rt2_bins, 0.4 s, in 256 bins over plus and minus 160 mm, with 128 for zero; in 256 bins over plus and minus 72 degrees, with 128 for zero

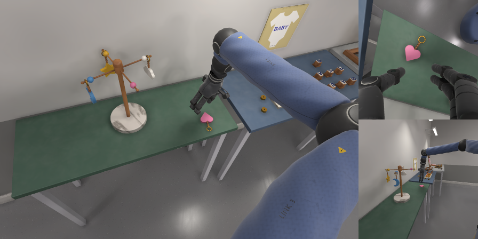R 907 -288 116, 6 12 -99, -81 59 2, 63, tips 0 -43 177, 15 41 178, -15 42 178. Base. Camera 247 -264 862, 59 7 -80, 21 -98 6

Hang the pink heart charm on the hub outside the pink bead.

0 131 108 102 119 133 127 149 128 128 128 128 128 128 128 128 128 128 128 128
